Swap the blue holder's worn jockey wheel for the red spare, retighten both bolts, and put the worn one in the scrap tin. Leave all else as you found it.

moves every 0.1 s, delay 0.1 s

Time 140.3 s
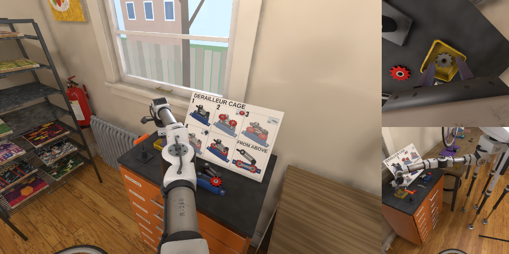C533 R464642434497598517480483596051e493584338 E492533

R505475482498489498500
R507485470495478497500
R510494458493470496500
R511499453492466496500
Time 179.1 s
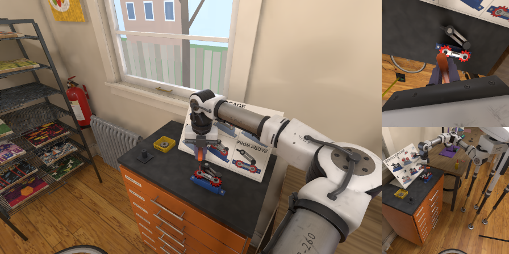C533 R509618375500600500596500471015e563558304 E492533

R501502500500562500500
R501501500500558500500e500499499
R501499500500534500500
R500496500500505500500e502507501
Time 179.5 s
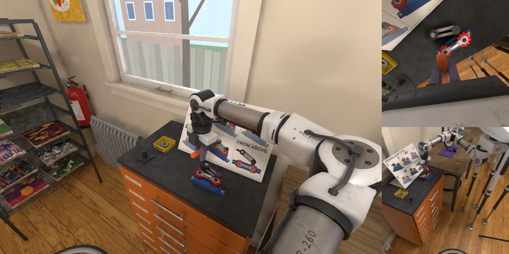C533 R509618375501600500554500416015e563555303 E492533

R500495500500474500500e502508502
R500496501500453500500
R500499501500442500500
R499501501500440500500
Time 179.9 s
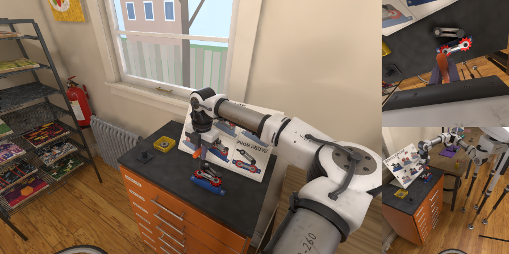C533 R509616375500600500584500446015e563559304 E492533

R498500500500440499500e500506502
R498500499500440499500
R499500499500440500500
R499500499500440500500
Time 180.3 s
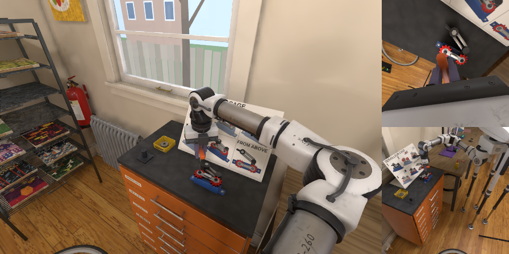C533 R508616375501600500596499528015e564562305 E492533

R500500500500440500500
R500500499500439500500
R500500499500439500500
R499500499500440499500
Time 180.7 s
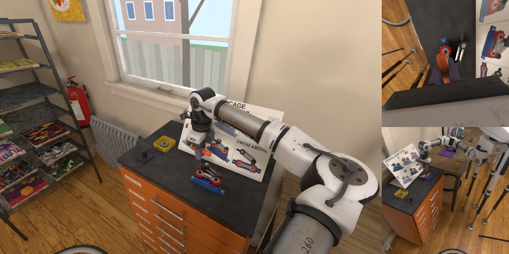C533 R508616375500600500542500591015e565567305 E492533

R499500499500440499500
R499500499500440499500
R501500499500440500500
R501500500499440500500
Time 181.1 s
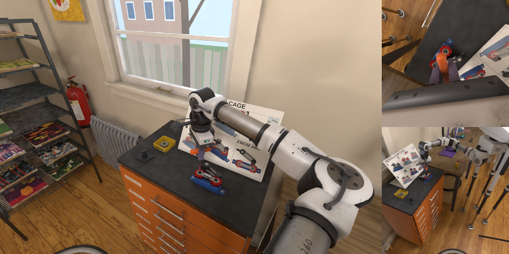C533 R508616375501600500459500591015e565570306 E492533

R502500500499440500500
R500500499500439499500
R501500499500439499500e501501499
R501501500500444500500
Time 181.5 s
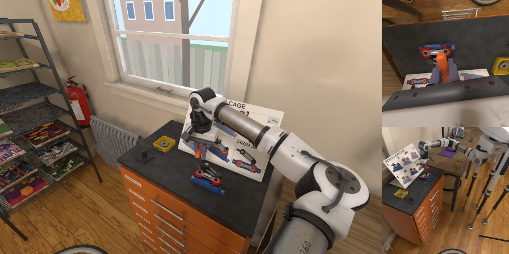C533 R508616374500600500404500529015e565573306 E492533

R501504500500464500500
R501506500500485500500
R500505500
hold
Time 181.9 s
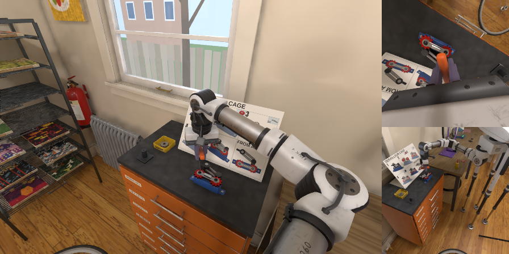C533 R509617374500600500401500486015e565574306 E492533

hold
R500502500500524500500
R499501500500549500500
R499501500500561500500
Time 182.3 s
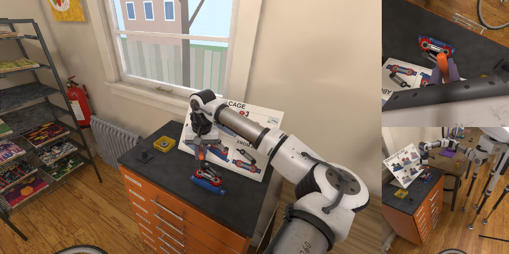C533 R509617374500600500400500507015e565574306 E492533

R499501501500562500500
R499501501500562500500
R499501501500561500500
R500501501500561500500
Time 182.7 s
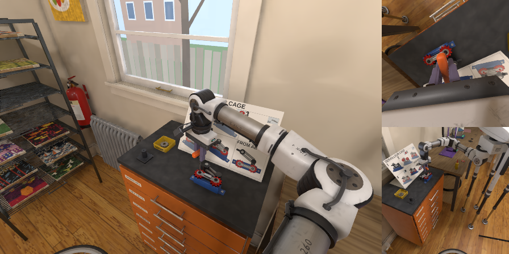C533 R508617375501600500441501581015e565571306 E492533

R500501502500561500500
R500501502500562500500
R500501501501562500500
R501501501501561500500
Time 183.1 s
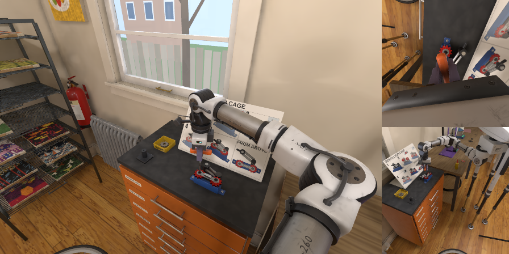C533 R508618375500600499524501597015e564567306 E492533

R501501501501561500500
R501501501500561500500
R501501501500561500500
R501501501500561500500
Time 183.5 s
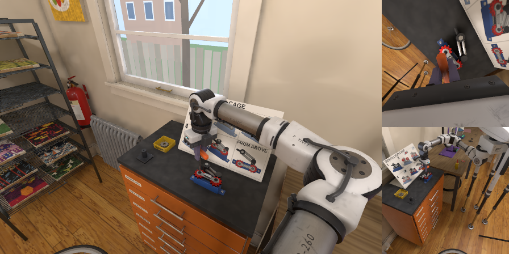C533 R508618375500600500594500535015e564561304 E492533

R501501500500562500500
R501501500500562500500
R501501500500561500500
R501501500500561500500e500499500
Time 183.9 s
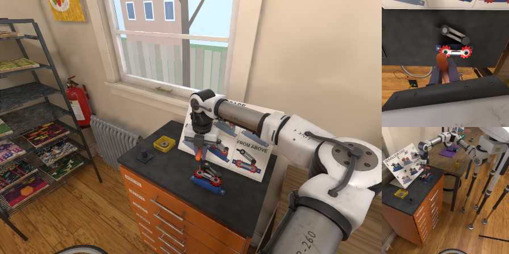C533 R509618375500600500587500451015e562555303 E492533

R501501499500557500500
R501498500500533500500
R500495500500504500500
R500494500500473499500
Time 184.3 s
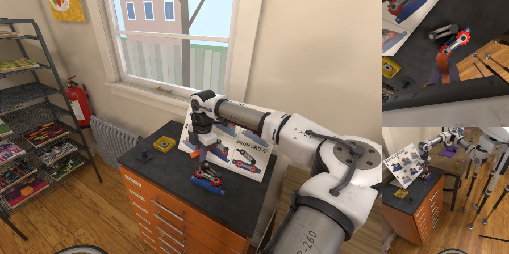C533 R509617375500600500554500416015e563555302 E492533

R499496501500452499500e502513504
R499500501500442499500
R499501501500440500500
R499500500500440500500
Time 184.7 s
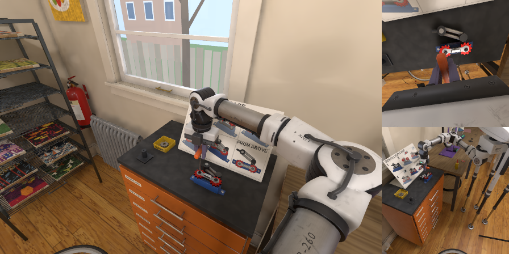C533 R509616375500600500597500475015e564560304 E492533

R499499499500440500500e501506502
R498500499500440499500
R499500500500440500500
R499501500500440500500
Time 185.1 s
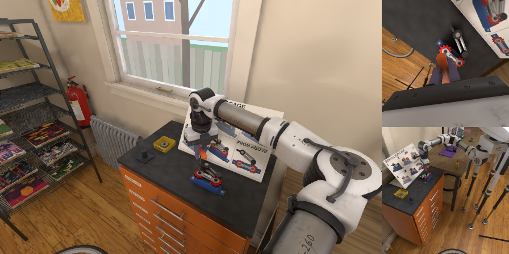C533 R508617375500600500582500557015e564564305 E492533

R500500500500440500500
R499500498500439499500
R499499499500440499500
R500500499500440500500
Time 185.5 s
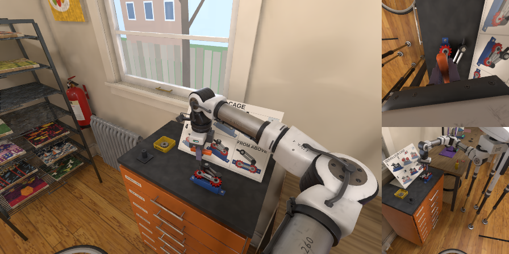C533 R508617375500600500522500598015e565567305 E492533

R501500499499440500500
R502500499500439500500
R500500499500439499500
R500501499500440499500
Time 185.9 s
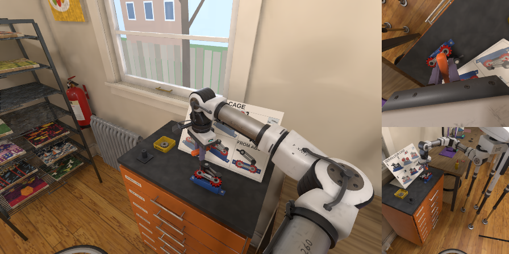C533 R508617375500600500441500580015e565570306 E492533

R501500499500440500500
R502500499500440500500
R501500500500444499500
R500503500500463499500
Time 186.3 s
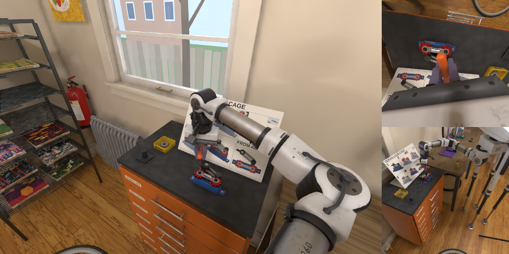C533 R509617374500600500400500500015e565574306 E492533

R499506500
R500506500
hold
hold
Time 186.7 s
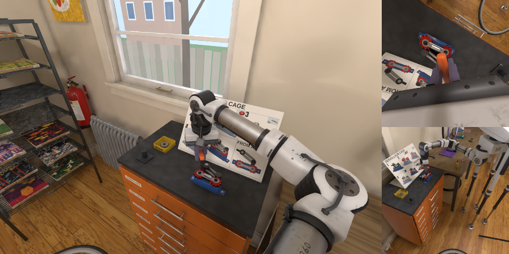C533 R508618374500600500401500486015e565575306 E492533

R500501501499524500500
R499501500500548500500
R499501500500561500500
R499501501500561500500
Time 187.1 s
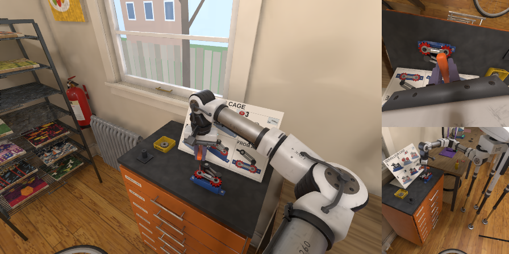C533 R508618374501600500404501528015e565574306 E492533

R500501501500562501500e500497499
R499501501500561500500
R500501500501561500500
R500501501500561500500
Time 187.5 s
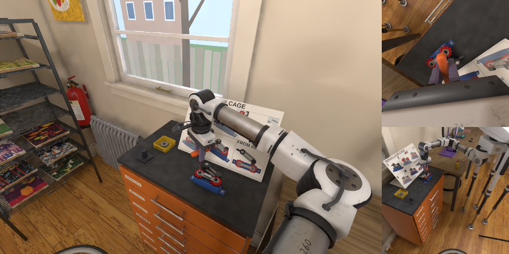C533 R508618375501600500470501595015e565570306 E492533

R501501501500562501500
R500501501500562500500
R501502501500561500500
R501502501500561500500
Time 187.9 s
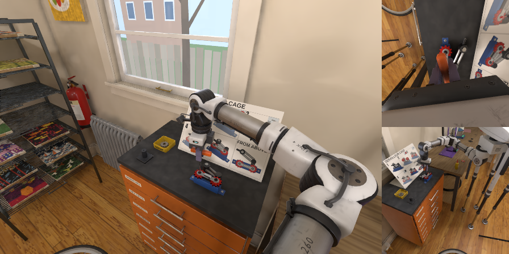C533 R508618375500600500544500590015e565567305 E492533

R501502501500561500500
R501502501500562500500
R501502500500562500500
R501502500500561500500e498491499
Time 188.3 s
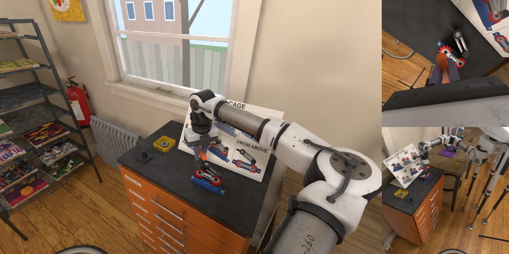C533 R508618375500600500597500524015e564563305 E492533

R501502501499561500500
R501502501499561500500
R501502500500561500500
R500501499501557499500
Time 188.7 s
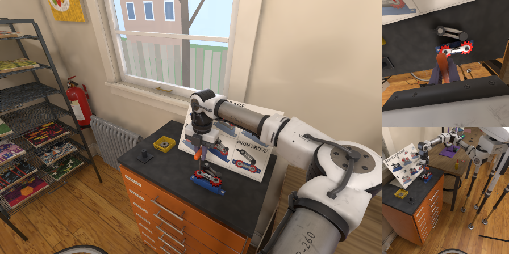C533 R509618375500600499581500442015e563559304 E492533

R501498500500534500500
R500495500500504500500
R500494500500473500500
R499496501500452499500
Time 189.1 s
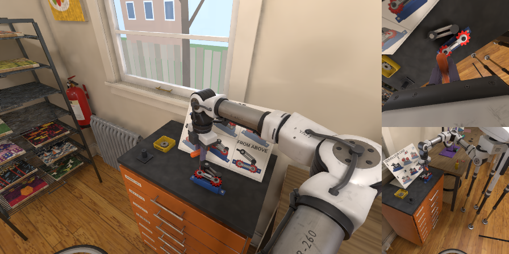C533 R509617375500600500558500418015e562555302 E492533

R499500501500442499500
R499501501500440500500
R499500500500440500500
R499499499500440500500
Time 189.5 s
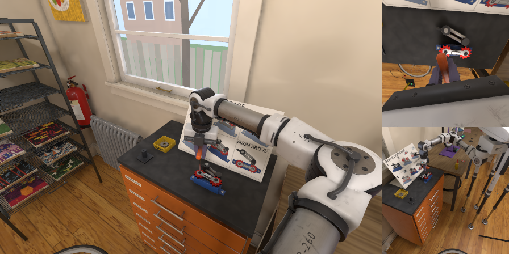C533 R509617375500600500600500496015e563560304 E492533

R499500500500440500500
R500501500500440500500
R500500499500440500500
R499500499500439499500
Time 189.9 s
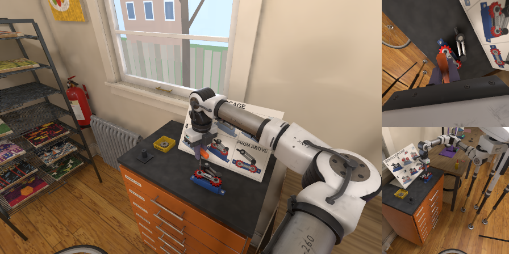C533 R508617375500600500576500565015e564564305 E492533

R499500499500439499500
R499500499500440500500
R500500498500440500500
R501500499500440500500e501512502
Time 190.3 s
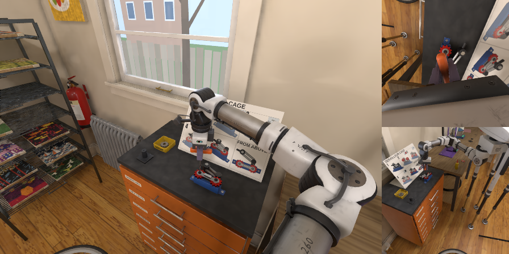C533 R508617375500600500490500600015e565569305 E492533

R500500499500440499500
R500501500499440499500
R500500499500439499500
R501499499500439500500
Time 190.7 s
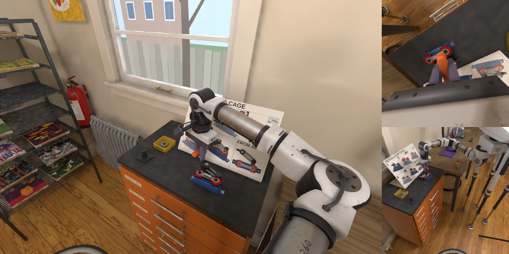C533 R508616374501600500418501558015e565572306 E492533

R502500499500440500500e501496498
R502501500500444500500e500491498
R500503500500463499500
R500506500500485500500
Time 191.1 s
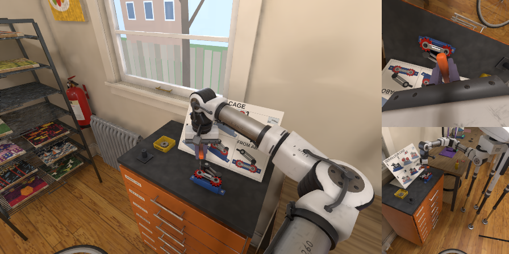C533 R509617374500600500400500492015e565571305 E492533

hold
hold
hold
R500502500500524500500
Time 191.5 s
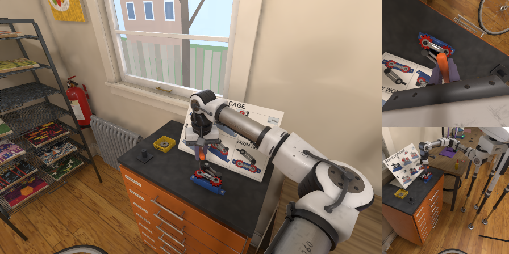C533 R509618374500600500401500486015e566572305 E492533

R499502500500548500500
R499502500500561500500
R499502501499562500500
R499502502499562500500
